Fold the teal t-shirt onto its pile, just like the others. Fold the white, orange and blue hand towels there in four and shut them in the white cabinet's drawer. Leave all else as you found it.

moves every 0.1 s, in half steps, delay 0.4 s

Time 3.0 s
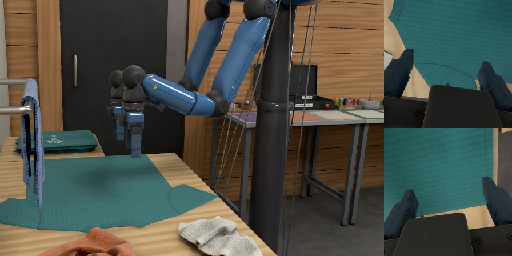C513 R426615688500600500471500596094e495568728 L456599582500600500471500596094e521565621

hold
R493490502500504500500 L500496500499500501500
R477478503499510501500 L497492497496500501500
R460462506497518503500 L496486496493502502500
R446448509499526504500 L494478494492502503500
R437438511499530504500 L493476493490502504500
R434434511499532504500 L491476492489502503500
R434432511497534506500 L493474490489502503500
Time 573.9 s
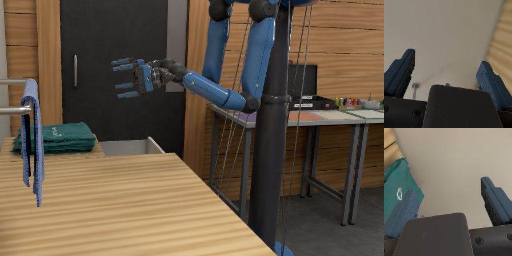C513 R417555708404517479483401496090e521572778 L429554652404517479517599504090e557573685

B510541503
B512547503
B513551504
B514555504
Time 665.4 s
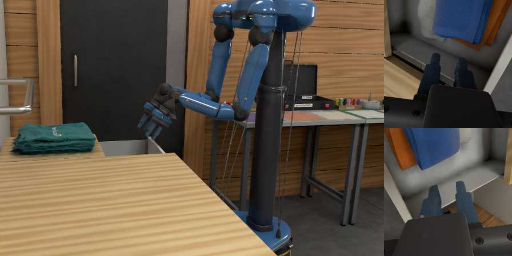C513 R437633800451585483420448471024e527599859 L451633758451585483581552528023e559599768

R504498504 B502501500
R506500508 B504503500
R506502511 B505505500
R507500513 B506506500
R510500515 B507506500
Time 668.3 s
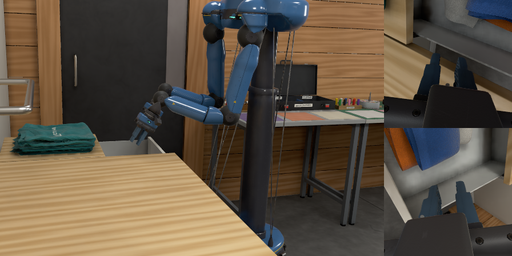C513 R437634799451585483420448471024e533600850 L437634733451586483581552528023e544599743

R544510489500500503505 L533472471500500503500
R551512488500500503500 L539468468
R554514488499500504500 L539466465499500501500
R554514488497500503500 L539466465
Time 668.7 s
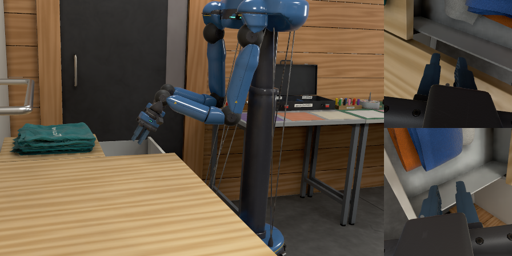C513 R441635799450585482420447472028e537600853 L440631730451585483581552528023e547599743

R554514488497500503500 L539466468499500501500
R551518488499500504500 L539466465
R551522488499500504503 L539468465499498501500
R547528489497500503500 L536470468
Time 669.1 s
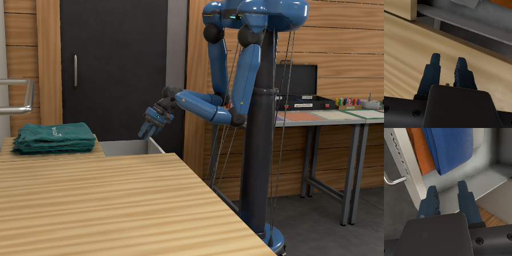C513 R453638796448583482422444472029e542598861 L449623723449585483580553528023e553600742

R541534489497500503500 L533470471499500501500
R537542491499500504500 L532472473
R534550491499500504500 L532474473
R530552490499500504500 L531474474499500501500
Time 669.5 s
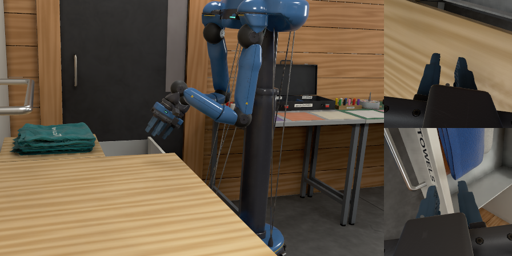C513 R464643793445581481424441473029e543595870 L458616715449584482579555528023e558600743

R525552491499500504500 L529474475
R521552493 L526476476
R515548493499498501500 L525480477
R506538494499498501503 L520484483500498503500
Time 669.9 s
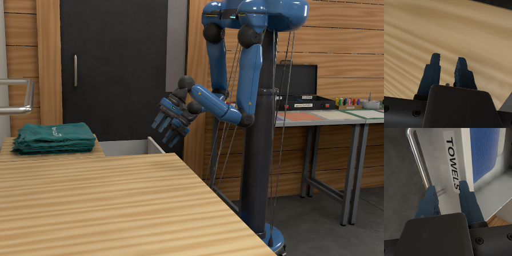C513 R471652792442579480425439474032e540594874 L464611710448583482579555527023e561601743

R501528496 L514488488
R500516497 L507492493500500500500
R500504500
R501500501501500499503 L500500500
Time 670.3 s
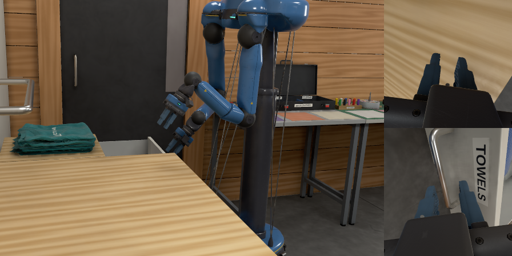C513 R475664790440577479427437474032e536595874 L470605705447582481578557528023e562601744

R501500501500500500503
R500500500500500500503
R500500500500500500503
R500498500
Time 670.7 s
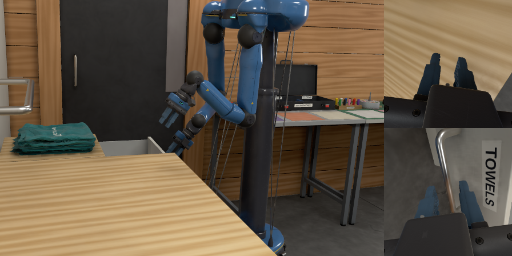C513 R475666789441578479427437474032e535595873 L471604704447582481578557528023e562601744

hold
hold
hold
R496508499
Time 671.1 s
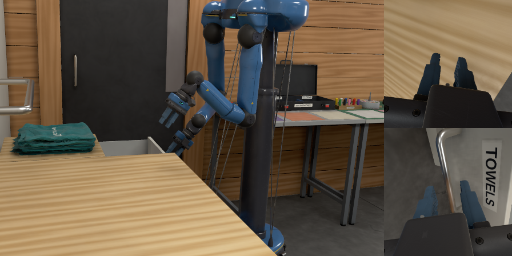C513 R475666789440577479427437474035e535595873 L471604704447582481578557528023e562601744

R489514497
R486518495
R484520493
R484520493500502500500
R486520495
R486518495
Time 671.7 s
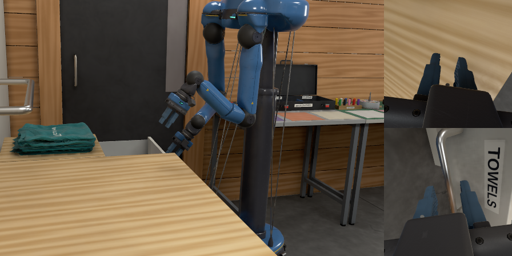C513 R474667789441578479427437474035e536596872 L471604704447582481578557528023e562601744

R487516496
hold
R499502499
hold
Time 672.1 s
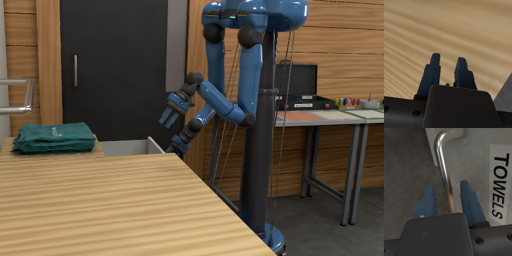C513 R470672788440578479427437475035e535597868 L471604704447582481578557528023e562601744

hold
hold
hold
hold
hold
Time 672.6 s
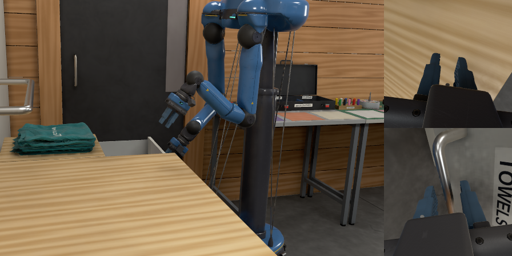C513 R469674787440578479427437475035e535598866 L471604704447582481578557528023e562601744

hold
R500498500501500499485
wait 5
R500500500500500500487
hold
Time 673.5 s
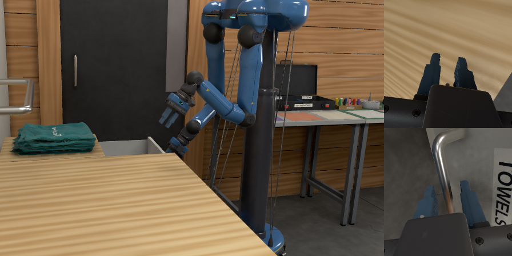C513 R469674787441578480426438474024e535598866 L471604704447582481578557528023e562601744

hold
hold
hold
hold
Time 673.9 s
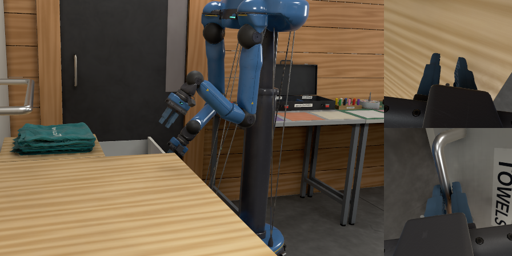C513 R469674787441578480426437474012e535598866 L471604704447582481578557528023e562601744

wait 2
R497502497
R490502496
R480502492
R472502489
R463502486
R457502484
R454502484
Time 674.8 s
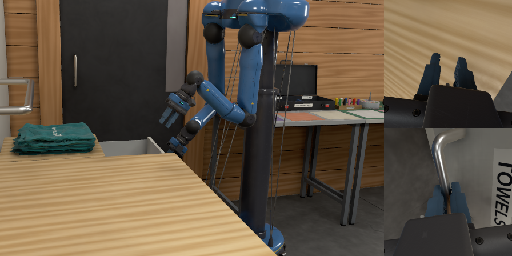C513 R467674787441578480426438474012e535598864 L472604704447582481578557527023e562601744

R453502482
R452502481
R452502481
R452502481
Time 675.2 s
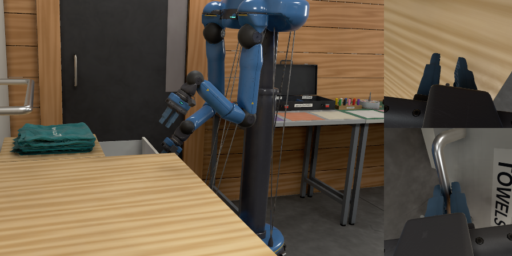C513 R460674784441578479426438474012e534599860 L471604704447582481578557527023e562601744

R452502481
R452502481
R452502481497500500500
R452502481
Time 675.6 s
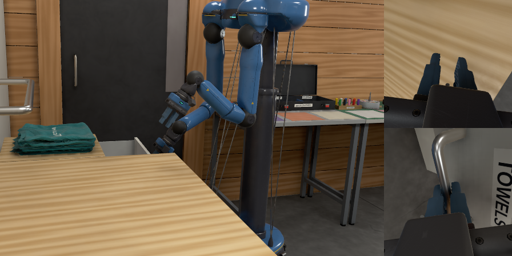C513 R448674780441578479426438474012e530600851 L471604704447582481578557527023e562601744

R452502481
R452502481
R452502481
R452502481
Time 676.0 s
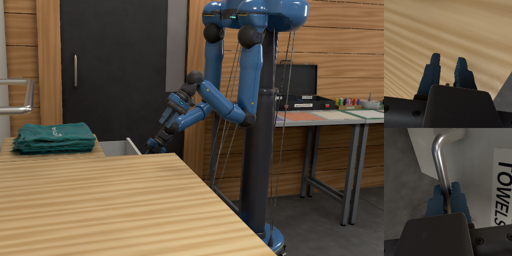C513 R438674776441578479427437474012e524601844 L472604704447582481578557527023e562601744

R452502481
R452502481
R453502482
R454502481
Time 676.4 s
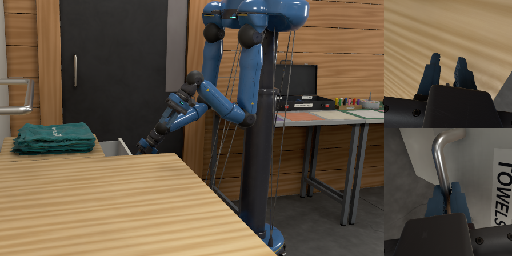C513 R428674773441578479427437474012e516600837 L471604704447582481578557527023e562601744

R452502481
R454502481
R456502482
R460502484
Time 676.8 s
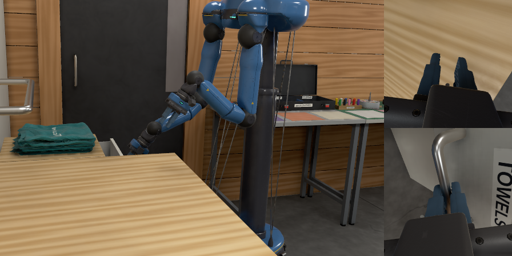C513 R418674769441578479427437474012e508598830 L472604704447582481578557527023e562601744

R464502485
R470502488
R477502489
R486502492
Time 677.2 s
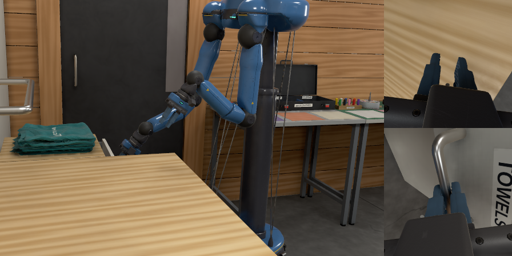C513 R408674766441578479427437474012e499594824 L471604704447582481578557527023e562601744

hold
R497502497
hold
hold
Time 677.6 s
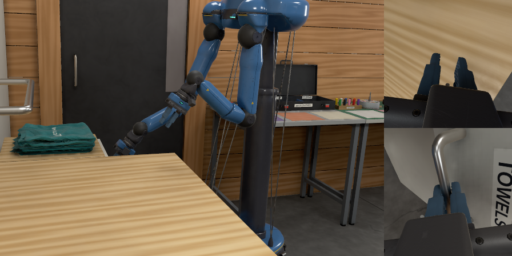C513 R403674764441578479427437474012e493591820 L471604704447582481578557527023e562601744

R496502496
R493502493
R490502493
R490502493
R490502493
R491502494
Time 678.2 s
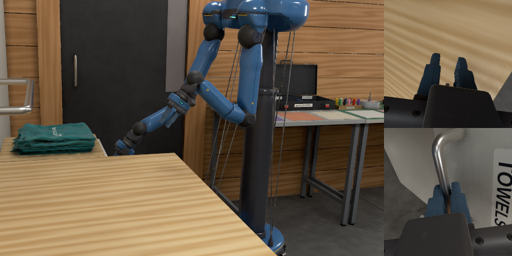C513 R403674764441578479427437474012e493590820 L471604704447582481578557527023e562601744

R494502494
R494502494
R496502496
R499502496
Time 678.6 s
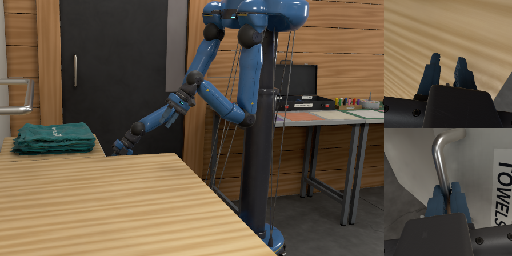C513 R400674763441578479427437474012e490589818 L471604704447582481578557527023e562601744

R506500500
hold
hold
hold
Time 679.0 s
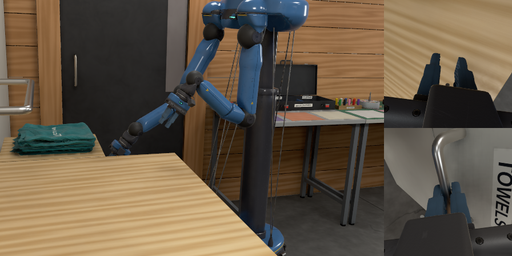C513 R398674762441578479427437474012e487587816 L471605704447583481578557528023e562601744

hold
hold
R500498500500500500500
hold
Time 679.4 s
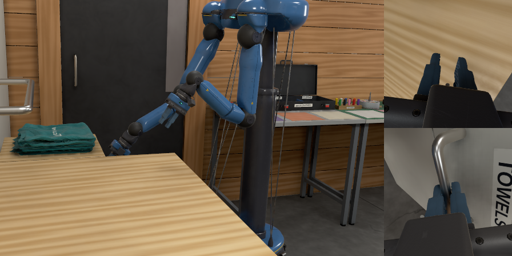C513 R398674762441578479427437474012e488587816 L471605704447583481578557528023e562601744

hold
hold
hold
hold
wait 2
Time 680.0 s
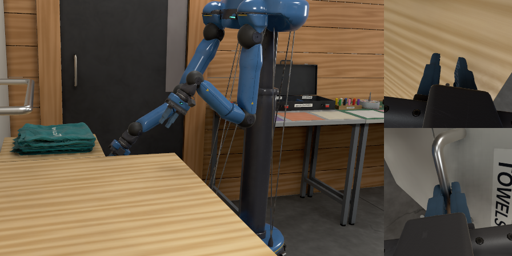C513 R398674762441578479427437474012e487587816 L471604704447582481578557528023e562601744

R500500500500500500522
hold
hold
hold
R500498500
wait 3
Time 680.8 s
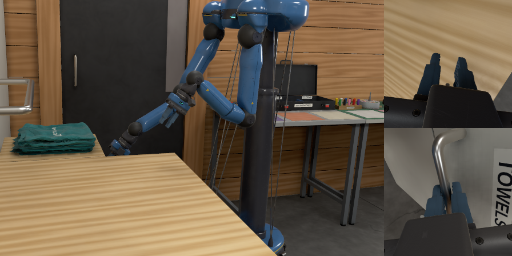C513 R398674762441578479427437474028e487587816 L471604704447582481578557528023e562601744

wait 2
R510492501 L500500500500500500506
R521482504500502500500 L500500500500500500511
R528474508
R531464511 L501498501500500500512
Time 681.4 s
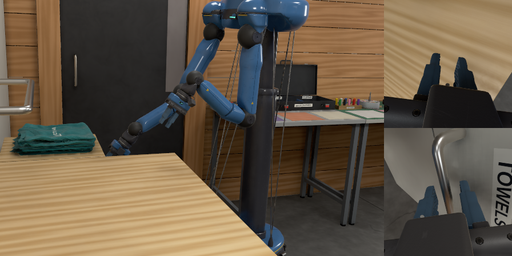C513 R398674762441578479427437474034e487587816 L471604704447582481578557528023e562601744

R534458516
R536454521 L500498500500500500505
R536452523499500501500
R536452526499500501511 L500500500500500500504
